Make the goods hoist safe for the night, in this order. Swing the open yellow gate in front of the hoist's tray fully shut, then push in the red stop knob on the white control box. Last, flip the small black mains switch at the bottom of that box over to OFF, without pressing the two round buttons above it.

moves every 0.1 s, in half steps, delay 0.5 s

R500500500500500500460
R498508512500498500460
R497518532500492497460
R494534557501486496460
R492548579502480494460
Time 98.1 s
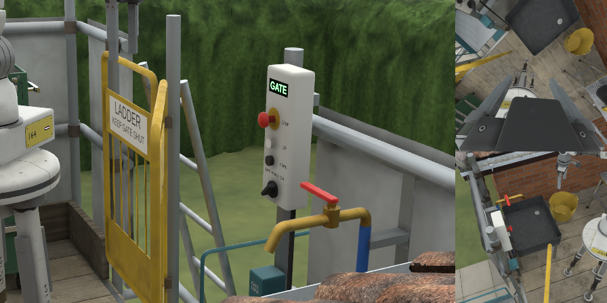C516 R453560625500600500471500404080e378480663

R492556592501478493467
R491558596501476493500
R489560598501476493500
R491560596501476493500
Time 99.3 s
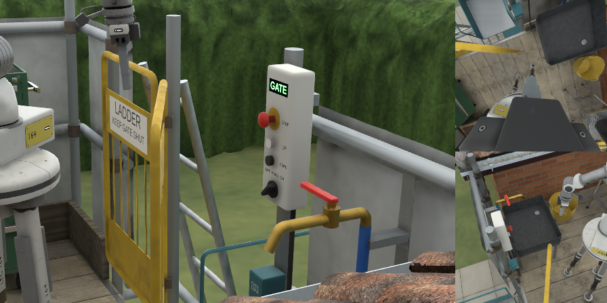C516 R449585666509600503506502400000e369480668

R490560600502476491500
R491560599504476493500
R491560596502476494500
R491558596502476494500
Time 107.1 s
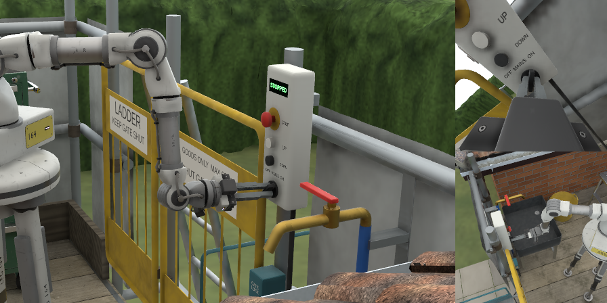C516 R533651688590507543526571434011e460563672

R501502498408496460500
R501502498404496459500
R500502497404496459500
R500502497404496457500
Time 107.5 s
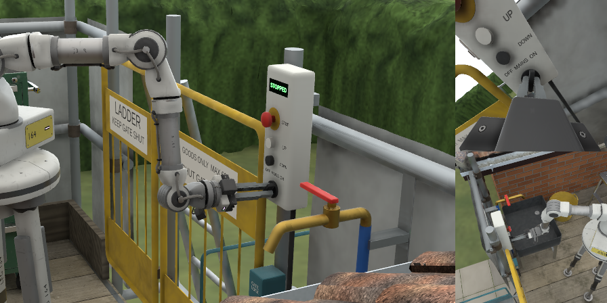C516 R533651688590506543531561427011e460564674

R500502497415498461500
R501502498429498467500e479524557
R501502498451498481500
R501502498477498494500
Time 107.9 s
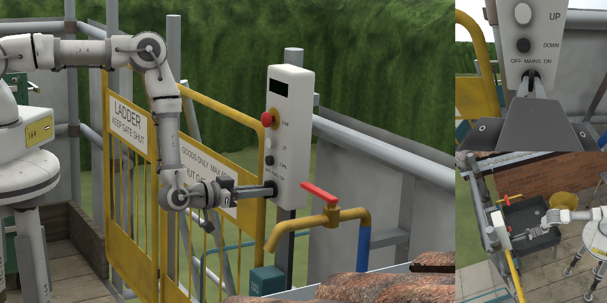C516 R533650688589506544544498410010e458568687

hold
hold
R500502500496500502515
hold
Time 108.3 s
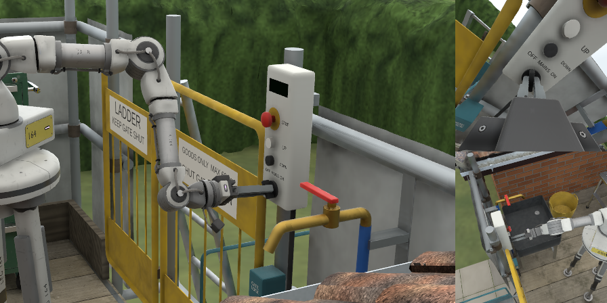C516 R533650688590506543536435433010e454574700

R500502500496498502500
R500500500
R497500500
R482498493
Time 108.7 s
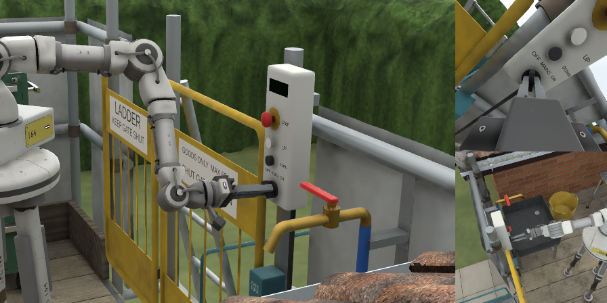C516 R533650688590506542533429439010e453575701

R464496484499500502540
R442492473498500506540
R427486466495500512540
R420480462492500519540
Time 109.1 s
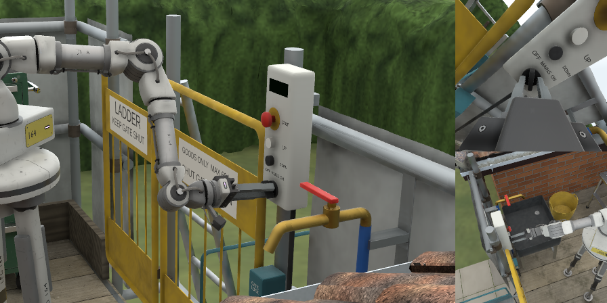C516 R533651687590507543534427440025e453575702

R422476462489500522500
R433478468492498519500e492464516
R452486476494498513500
R475492487496500507500
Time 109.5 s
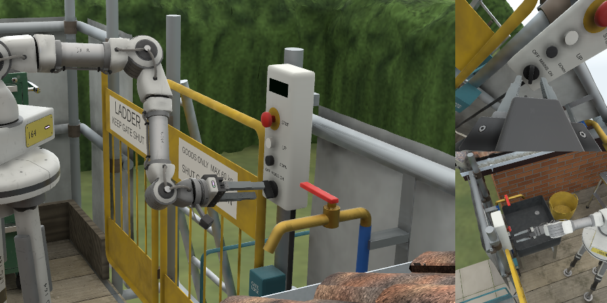C516 R526650684590510542535428441040e453573702

hold
hold
hold
hold
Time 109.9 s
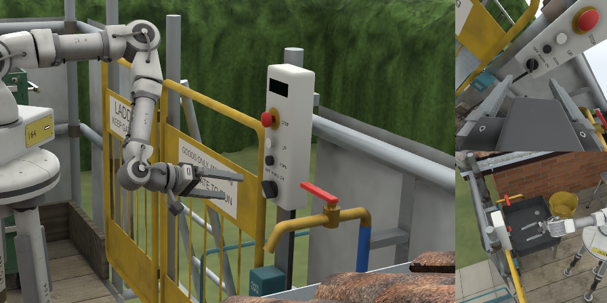C516 R509645676587526541546430446080e452564705

hold
hold
hold
hold
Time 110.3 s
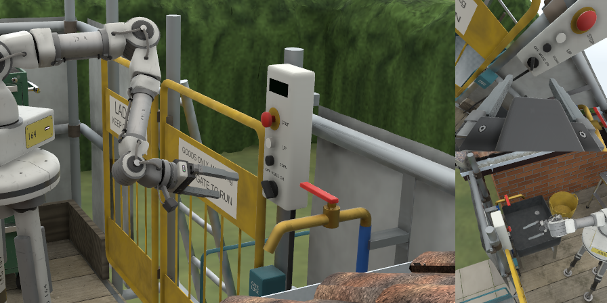C516 R507644675587528541548430447080e451563706

hold
hold
hold
hold
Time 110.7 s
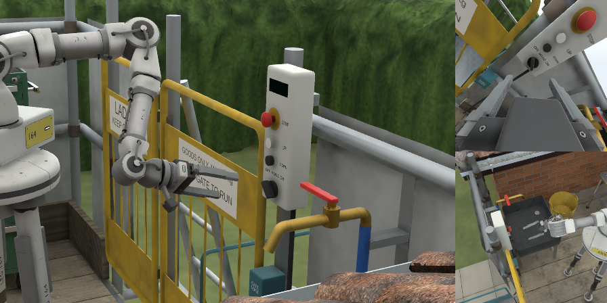C516 R507644675587528541548430447080e451563706

hold
hold
hold
hold
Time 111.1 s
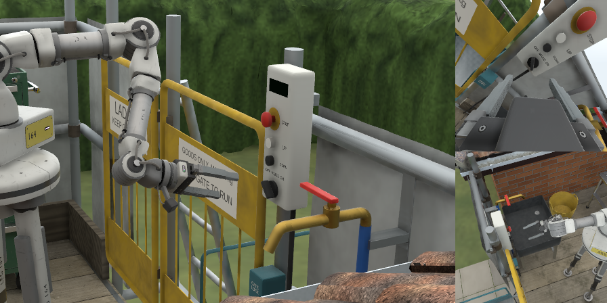C516 R507644675587528541548430447080e451563706

done
